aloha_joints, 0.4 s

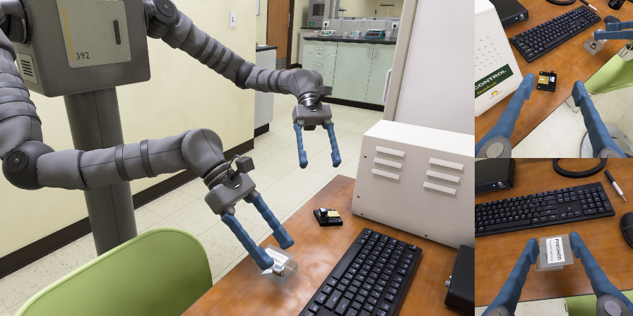R joints 40 9 -52 80 21 -76 -108, 714 -28 813, 76 5 -64, 6 -100 0, 57. L joints 30 49 -30 94 -121 62 -44, 639 272 876, 54 -53 -65, -70 -72 0, 70. Camera 998 -458 1232, -60 69 -40, 75 66 0
[0.519, 0.858, -0.528, 1.643, -2.106, 1.075, -0.765, 0.57, 0.699, 0.164, -0.916, 1.389, 0.358, -1.319, -1.879, 0.46]

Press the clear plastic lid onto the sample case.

[0.519, 0.858, -0.527, 1.643, -2.105, 1.075, -0.766, 0.57, 0.696, 0.114, -0.912, 1.356, 0.325, -1.323, -1.876, 0.41]
